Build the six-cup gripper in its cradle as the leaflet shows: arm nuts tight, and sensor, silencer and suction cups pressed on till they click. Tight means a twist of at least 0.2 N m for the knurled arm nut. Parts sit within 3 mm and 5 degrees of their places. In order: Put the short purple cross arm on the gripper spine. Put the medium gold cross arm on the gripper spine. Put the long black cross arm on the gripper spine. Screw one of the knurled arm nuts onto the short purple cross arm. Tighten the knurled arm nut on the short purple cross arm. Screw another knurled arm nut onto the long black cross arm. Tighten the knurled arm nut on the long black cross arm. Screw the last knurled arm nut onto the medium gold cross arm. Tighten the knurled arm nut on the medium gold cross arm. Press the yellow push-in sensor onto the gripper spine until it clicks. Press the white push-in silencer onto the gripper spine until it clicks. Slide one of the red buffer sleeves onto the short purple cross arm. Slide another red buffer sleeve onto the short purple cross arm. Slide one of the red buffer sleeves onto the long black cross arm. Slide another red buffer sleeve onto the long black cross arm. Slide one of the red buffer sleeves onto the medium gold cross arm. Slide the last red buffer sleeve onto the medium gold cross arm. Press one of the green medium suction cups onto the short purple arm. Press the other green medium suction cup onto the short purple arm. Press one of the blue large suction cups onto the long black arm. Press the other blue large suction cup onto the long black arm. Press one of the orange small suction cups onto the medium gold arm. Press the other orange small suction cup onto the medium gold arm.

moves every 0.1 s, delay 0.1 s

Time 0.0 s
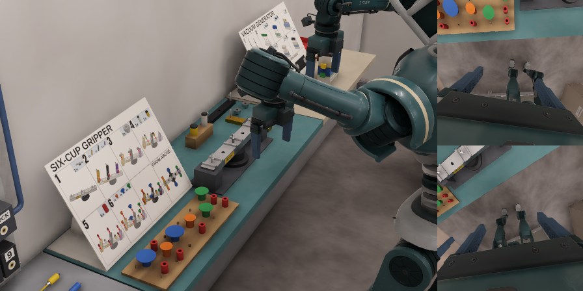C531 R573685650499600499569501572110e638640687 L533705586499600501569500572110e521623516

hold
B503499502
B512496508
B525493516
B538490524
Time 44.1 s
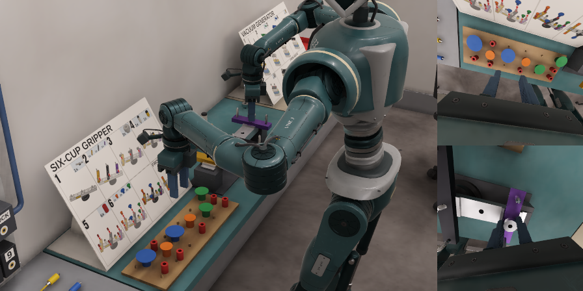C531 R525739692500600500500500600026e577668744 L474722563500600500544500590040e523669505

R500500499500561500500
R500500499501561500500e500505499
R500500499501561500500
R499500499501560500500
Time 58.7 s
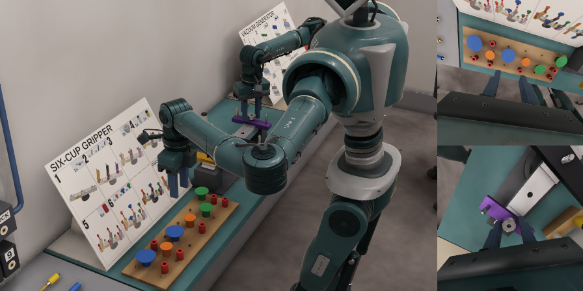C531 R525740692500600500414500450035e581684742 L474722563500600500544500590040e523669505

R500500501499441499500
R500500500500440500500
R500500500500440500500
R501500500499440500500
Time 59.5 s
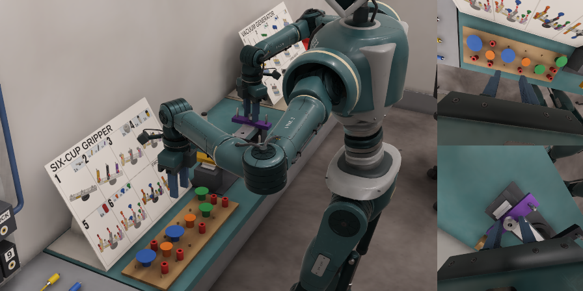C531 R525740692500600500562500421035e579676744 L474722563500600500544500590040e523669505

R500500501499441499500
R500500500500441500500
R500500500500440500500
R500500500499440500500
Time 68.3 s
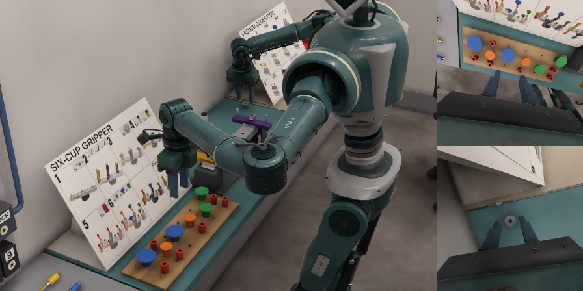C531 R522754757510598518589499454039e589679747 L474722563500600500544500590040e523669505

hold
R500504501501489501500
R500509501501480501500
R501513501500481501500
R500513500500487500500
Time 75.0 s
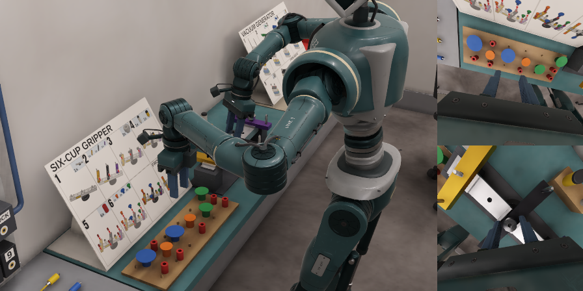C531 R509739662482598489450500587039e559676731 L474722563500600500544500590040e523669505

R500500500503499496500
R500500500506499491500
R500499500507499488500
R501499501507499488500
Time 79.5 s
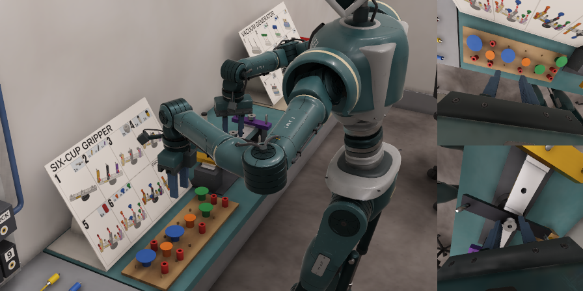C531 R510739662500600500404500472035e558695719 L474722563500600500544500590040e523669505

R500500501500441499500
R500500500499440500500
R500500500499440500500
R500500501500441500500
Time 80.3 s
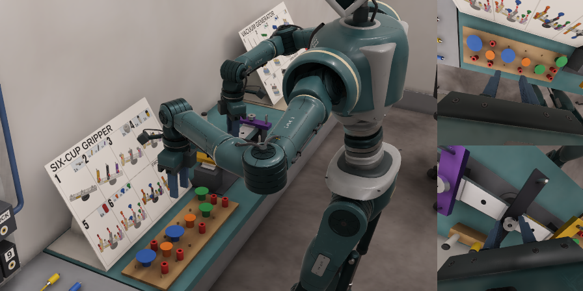C531 R510739662500600500541500409035e554683723 L474722563500600500544500590040e523669505

R500499500499441500500
R500500500500441499500
R500500500500440499500
R500500500499440499500
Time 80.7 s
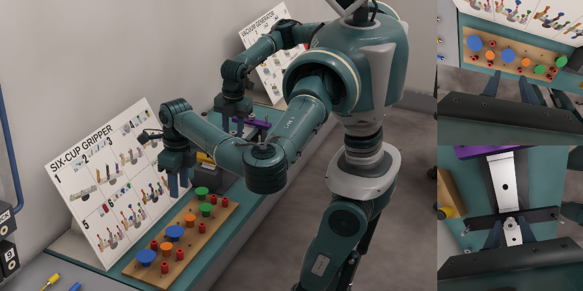C531 R510739662500600500592500461035e553679723 L474722563500600500544500590040e523669505

R500499501499441500500
R500500500500441500500
R500500500500440500500
R500500499500440499500
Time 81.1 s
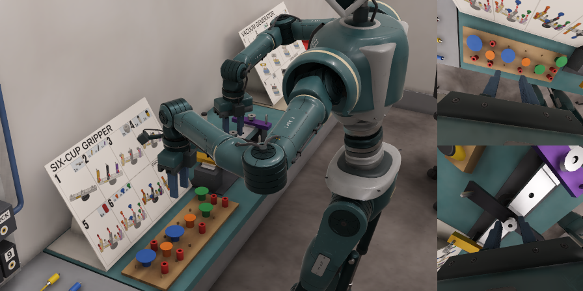C531 R510739662500600500590500544035e552675724 L474722563500600500544500590040e523669505

R500500500500441499500
R500500500500445499500
R500500500500464500500
hold
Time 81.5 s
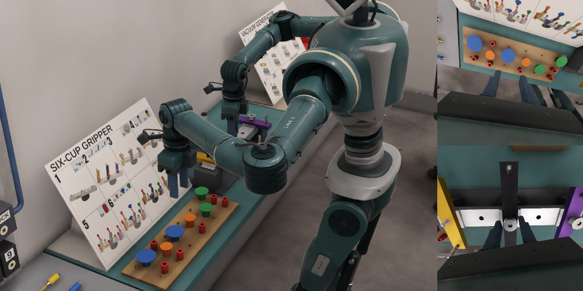C531 R510739662500600500517500598035e551672724 L474722563500600500544500590040e523669505

R500500500500498500500
R500500501
hold
R500500500500500500465
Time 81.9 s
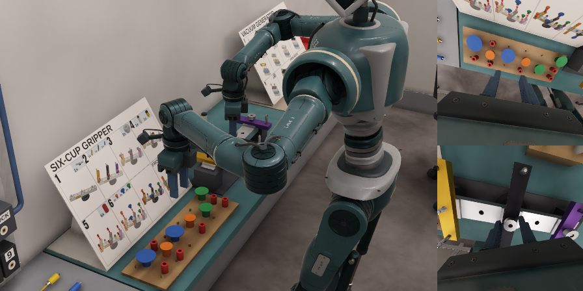C531 R510739662500600500505500600035e551671724 L474722563500600500544500590040e523669505

hold
hold
hold
R500500500500504500500
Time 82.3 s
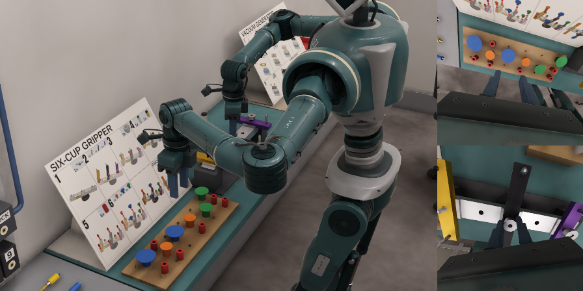C531 R510739662500600500505500600026e551671724 L474722563500600500544500590040e523669505

R500500500500524500500
R500500500500545500500
R500500500500557500500
R500500500500559501500
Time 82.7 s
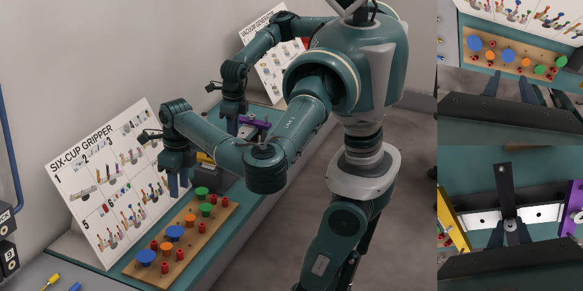C531 R510739662500600500546500589025e551672724 L474722563500600500544500590040e523669505

R500500499500559501500
R500500499500559501500
R500500499500560501500
R500500499500560501500
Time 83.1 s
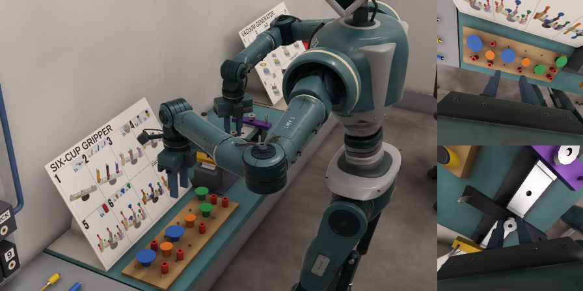C531 R510739662500600500597500524025e552676724 L474722563500600500544500590040e523669505

R500500499500559501500
R499500499500559501500
R499500499501559501500
R499500499501560501500
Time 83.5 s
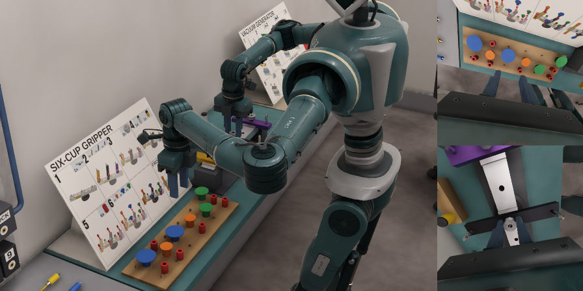C531 R510739662500600500582499442025e554680724 L474722563500600500544500590040e523669505

R499500499501560501500
R499500499501559501500
R499500499501559501500
R499500499501559501500
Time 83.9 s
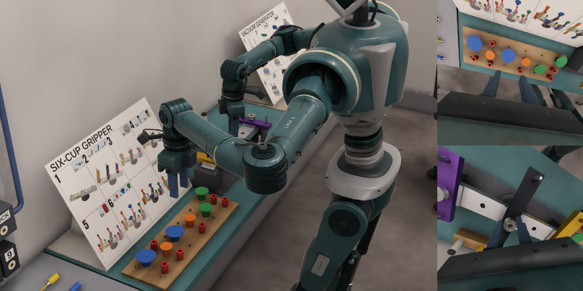C531 R510739662501600499510499401025e555684723 L474722563500600500544500590040e523669505

R499500499501559501500
R499500499501559501500
R499500499501560501500
R499500500501560501500
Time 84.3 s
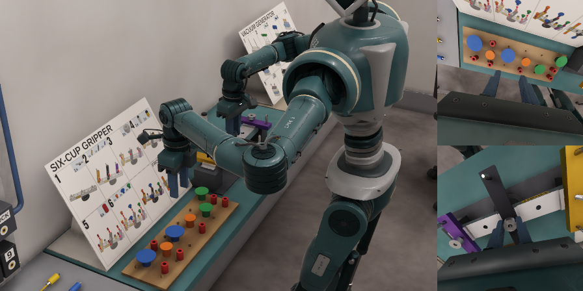C531 R510739662500600500432500427025e556689721 L474722563500600500544500590040e523669505

R499500500501559500500
R499500500500555500510
R499500500500536500500
hold
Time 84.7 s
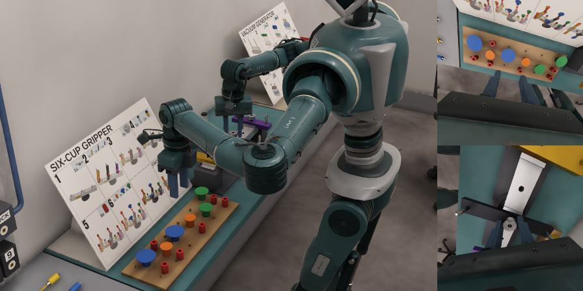C531 R510739662500600499400500498035e558695719 L474722563500600500544500590040e523669505

R500500499501502500500
R501500499500496500500
R501500500500476500500
R500501501500454500500
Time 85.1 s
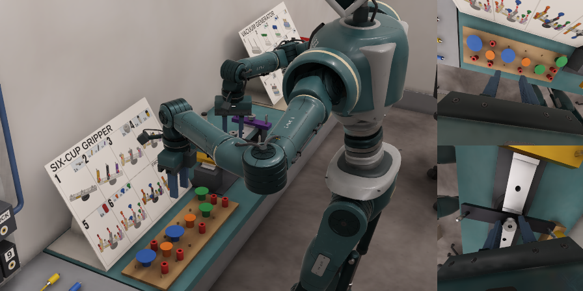C531 R510739662500600500400500498035e558696718 L474722563500600500544500590040e523669505

R499500500500443500500
R500500500500441499500
R500500500500441499500
R500500501500440499500
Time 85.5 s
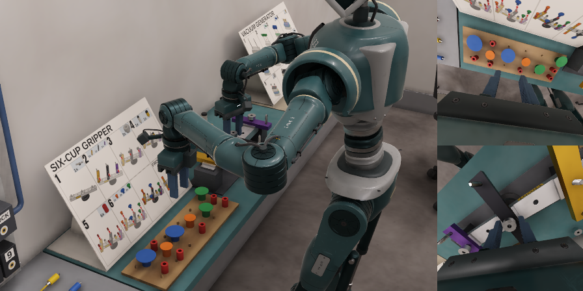C531 R510740662500600500432500427035e556690721 L474722563500600500544500590040e523669505

R500500501499440500500
R500500500499441500500
R500500500500441499500
R500499500500440499500
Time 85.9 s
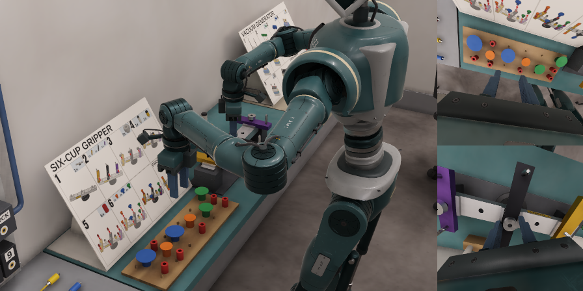C531 R510740662500600500500500400035e555685723 L474722563500600500544500590040e523669505

R500499500499440499500
R500500500499441500500
R500500500500441500500
R500500500500440500500
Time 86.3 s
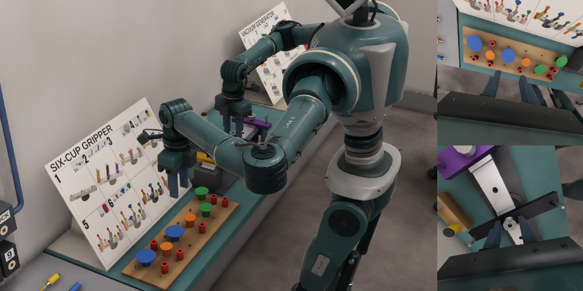C531 R510740662500600500576500435035e554680723 L474722563500600500544500590040e523669505

R500500500500440499500
R500500500500441499500
R500500500499441499500
R500500500499440499500
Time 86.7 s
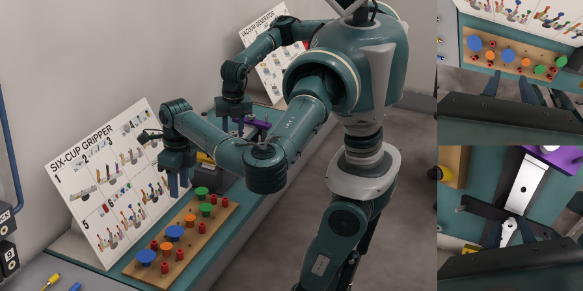C531 R510740662500600500599500514035e552676723 L474722563500600500544500590040e523669505

R500500501500440500500
R500500500500441500500
R500500500500441499500
R500500500500444499500
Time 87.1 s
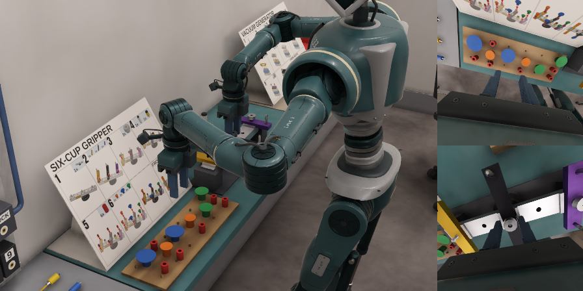C531 R510740662500600500545500589035e552673724 L474722563500600500544500590040e523669505

R500499500500464500500
R500500500500486500500
R500500500
hold
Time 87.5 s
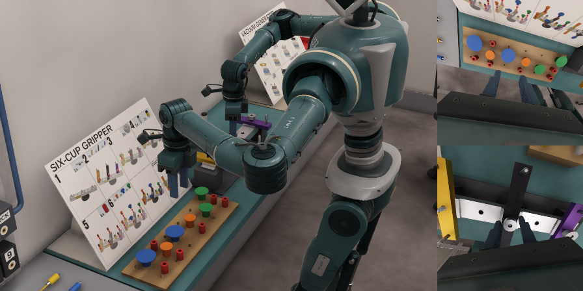C531 R510739662500600500503500600035e551671724 L474722563500600500544500590040e523669505

R500500500500500500465
R500500500
hold
hold
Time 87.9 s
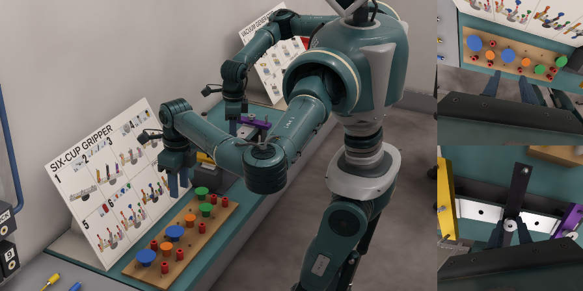C531 R510739662500600500503500600026e551671724 L474722563500600500544500590040e523669505

R500500500500504500500
R500500500500524500500
R500500500500546500500
R500500500500557500500
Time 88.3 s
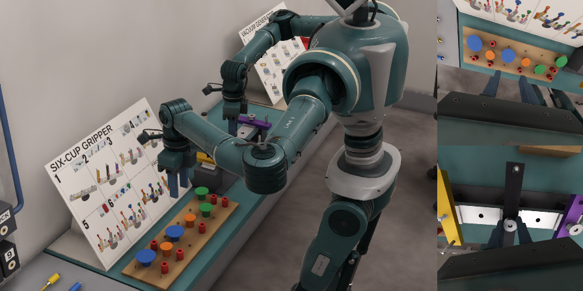C531 R510739662500600500516500599026e551671724 L474722563500600500544500590040e523669505

R500500500500559501500
R500500499500560501500
R500500499500560501500
R500500499500560501500
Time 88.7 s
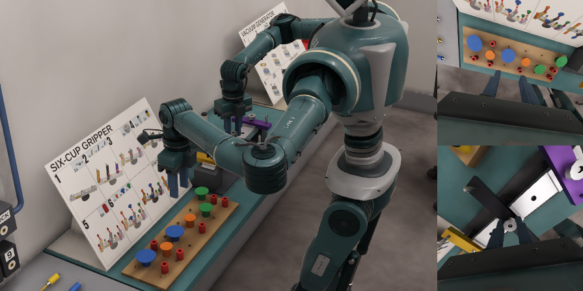C531 R510740662500600500590500544026e552674724 L474722563500600500544500590040e523669505

R500500499500559501500
R500500499500559501500
R499500499501560501500
R499500499501560501500
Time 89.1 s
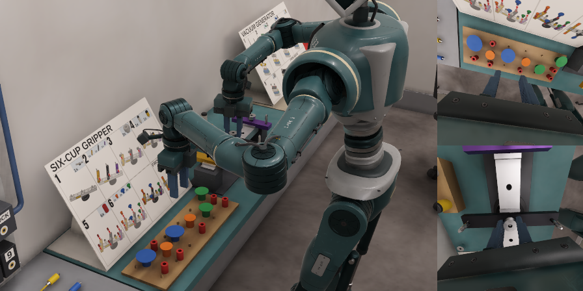C531 R510740662500600500592499462026e553678724 L474722563500600500544500590040e523669505

R499500499501559501500
R499500499500559501500
R499500499501560502500
R499500499501560501500
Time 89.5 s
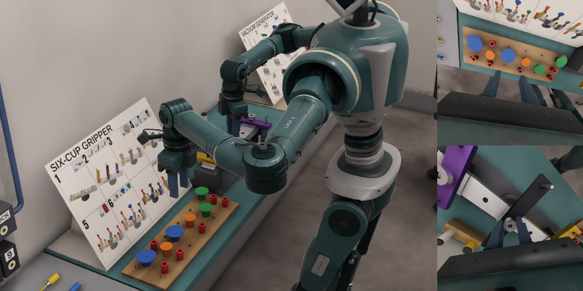C531 R510740662501600499531499405026e554682723 L474722563500600500544500590040e523669505

R499500499501560501500
R499500499501559501500
R499500499501559501500
R499500500501559501500
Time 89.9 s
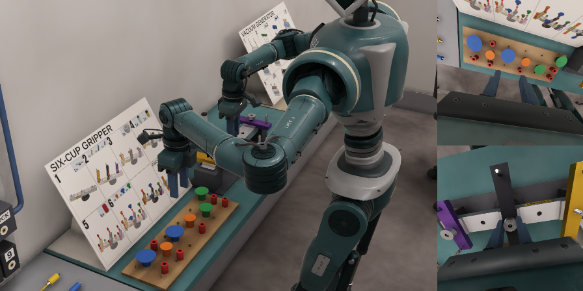C531 R510740662500600499449500414026e556687722 L474722563500600500544500590040e523669505

R499500500501560501500
R499500500501560500500
R499500500501556500510
R499500500501536500509
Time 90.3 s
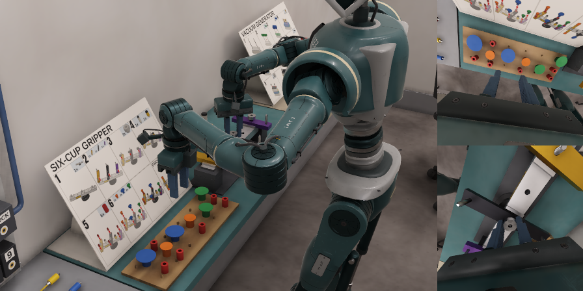C531 R510740662500600499402500482026e558693720 L474722563500600500544500590040e523669505

R500500499500514500500
hold
hold
hold
R500501500500476500500
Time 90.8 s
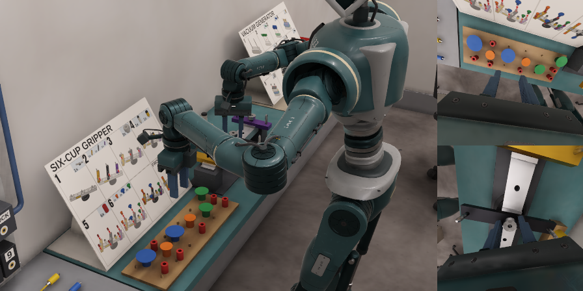C531 R510740662500600500400500504035e558695719 L474722563500600500544500590040e523669505

R500500500500452500500
R500500501500441499500
R500500501500441499500
R500500500500441500500
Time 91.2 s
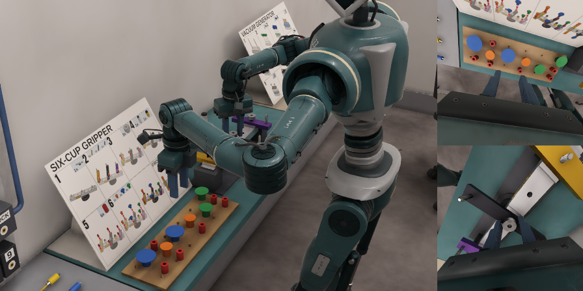C531 R510740662500600500412500452035e557691720 L474722563500600500544500590040e523669505

R500500500500441500500
R501500500500440499500
R500500500500440499500
R500500500499441500500
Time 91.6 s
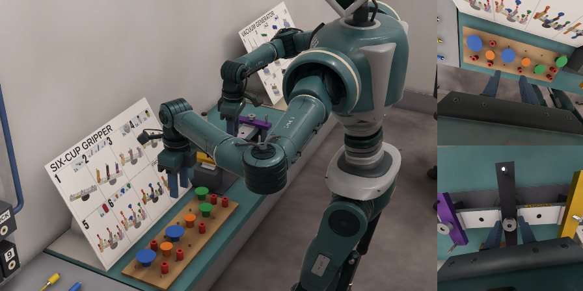C531 R510740662500600500479500402035e555686722 L474722563500600500544500590040e523669505

R500500501499441500500
R500500501500440499500
R500499500500440499500
R500500499500441499500
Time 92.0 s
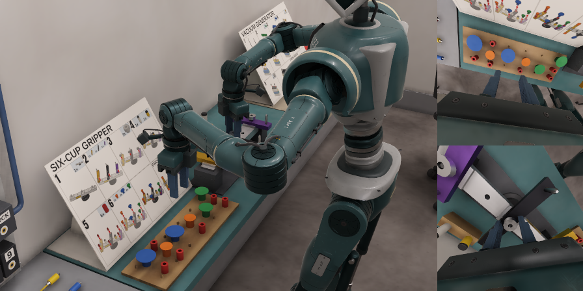C531 R510740662500600500551500414035e554681723 L474722563500600500544500590040e523669505

R500500500499441500500
R500500500499440500500
R500500501500440499500
R500500500500441499500
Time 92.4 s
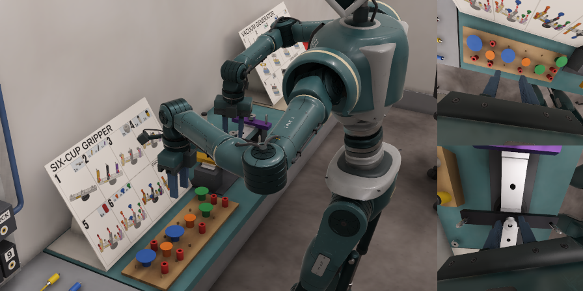C531 R510740662500600500600500493035e553677724 L474722563500600500544500590040e523669505

R500500500500441499500
R500500500499440500500
R500499500499440500500
R500500500500441499500
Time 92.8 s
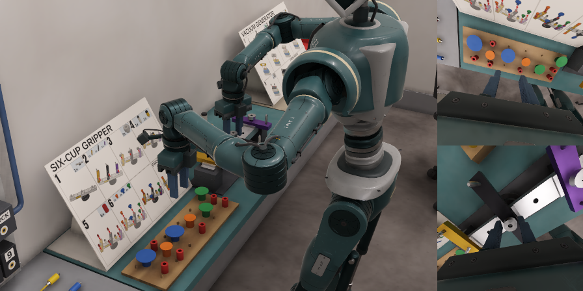C531 R510740662500600500571500571035e552673724 L474722563500600500544500590040e523669505

R500500500500445499465
R500500500500464500500
R500500500500486500500
hold
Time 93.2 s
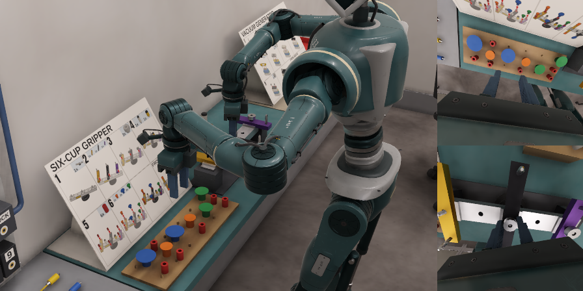C531 R510740662500600500509500600028e551671724 L474722563500600500544500590040e523669505

R500500500500504500500
R500500500500523500500
R500500500500544500500
R500500500500555501500
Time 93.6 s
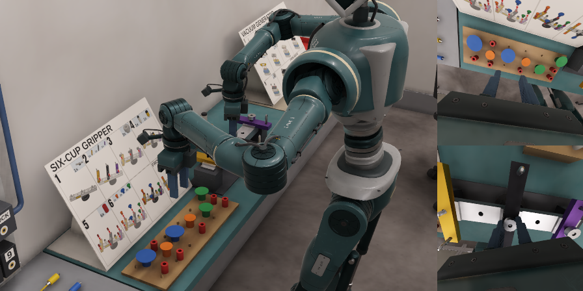C531 R510740662500600500509500600024e551671724 L474722563500600500544500590040e523669505

R500500500501557501500
R500500500501558500500
R500500500500558500500
R500500499500557500500
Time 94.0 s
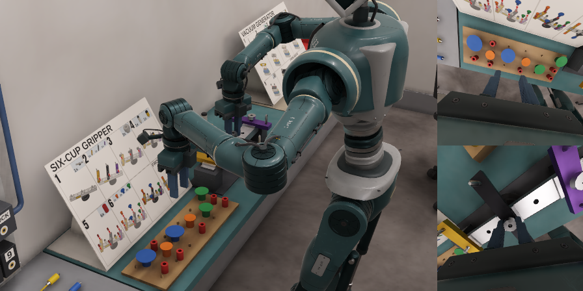C531 R510740662500600500583500556024e552674724 L474722563500600500544500590040e523669505

R500500499501557500500
R500500499501557501500
R500500499501558501500
R499500499500558501500
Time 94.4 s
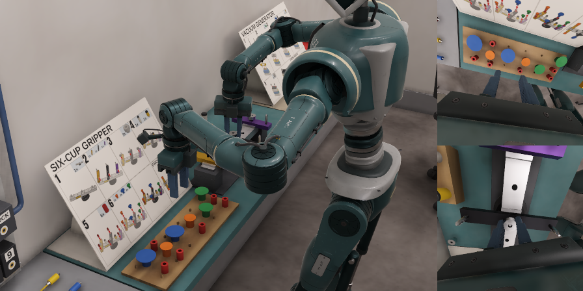C531 R510740662500600500597500478024e553678724 L474722563500600500544500590040e523669505

R499500499500557501500
R499500499500557501500
R499500499500558501500
R499500499501558501500
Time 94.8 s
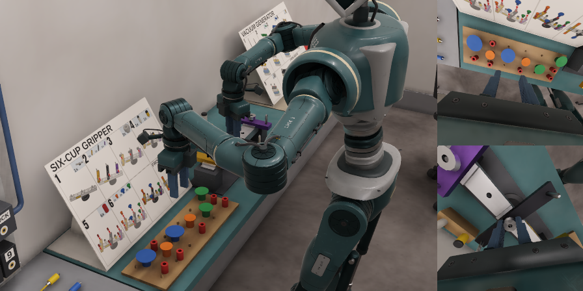C531 R510740662501600500550499413024e554682723 L474722563500600500544500590040e523669505

R499500499501557501500
R499500499501557501500
R499500499501558501500
R499500499501558501500
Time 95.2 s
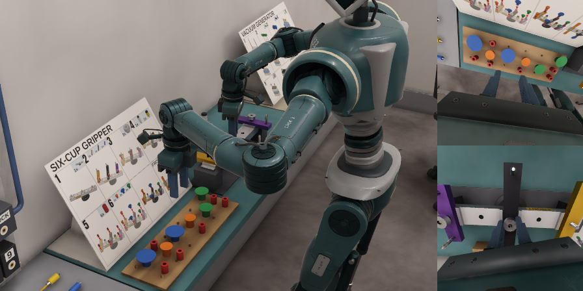C531 R510740662501600499470499405024e555686722 L474722563500600500544500590040e523669505

R499500499501555501500
R499500500501542501500
R499500500501528500500
R499500500501520500500
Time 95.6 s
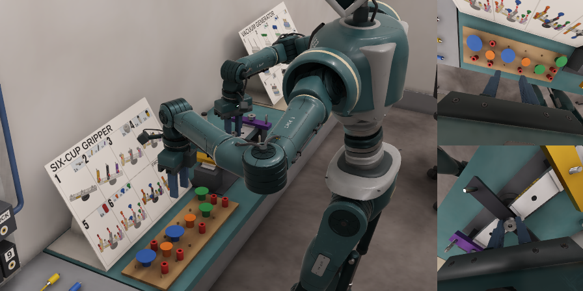C531 R510740662500600499413500451024e557691721 L474722563500600500544500590040e523669505

R499500500501517500500
R499500500501511500500
hold
hold
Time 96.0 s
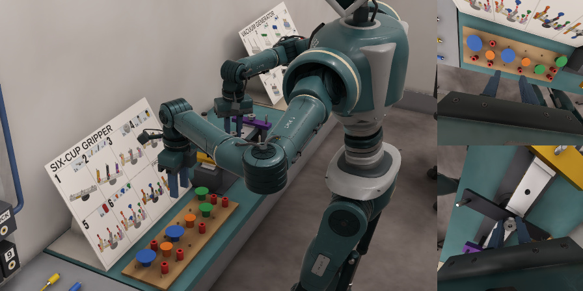C531 R510740662500600499404500473024e558693720 L474722563500600500544500590040e523669505

R500500500501507500500
R499500500501515500500
R499500499501518500500
R499500499501519500500
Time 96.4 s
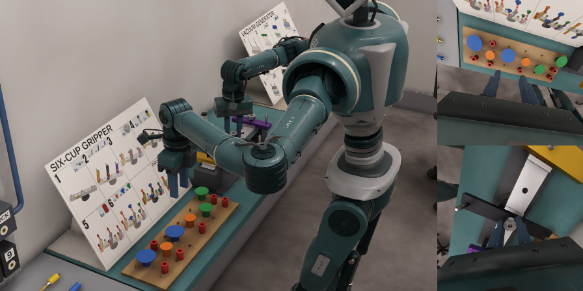C531 R510740662500600499402500481024e558694720 L474722563500600500544500590040e523669505

R500500499500519500500
R500500499500518500500
R500500499500518500500
R500500499500519500500
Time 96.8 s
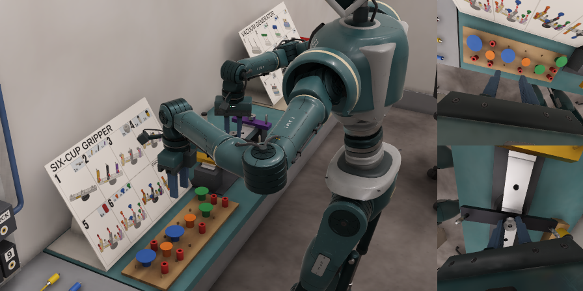C531 R510740662500600500401500511024e558696719 L474722563500600500544500590040e523669505

R500500499500519500500
R500500499500517500500
R500500499500511500500
hold
